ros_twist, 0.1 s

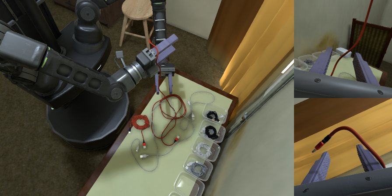R 529 121 508, 34 93 14, 12 -19 97, 61. L 535 91 239, 53 -85 0, -85 -53 0, 48. Camera 719 -361 1045, -25 41 -87, 86 52 0

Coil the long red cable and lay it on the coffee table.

right_twist: {linear: {x: 0.000, y: 0.000, z: 0.000}, angular: {x: 0.00, y: 0.00, z: 0.00}}
right_gripper: {position: 0.061}
left_twist: {linear: {x: 0.018, y: -0.030, z: 0.002}, angular: {x: 0.00, y: 0.00, z: 0.00}}
left_gripper: {position: 0.043}
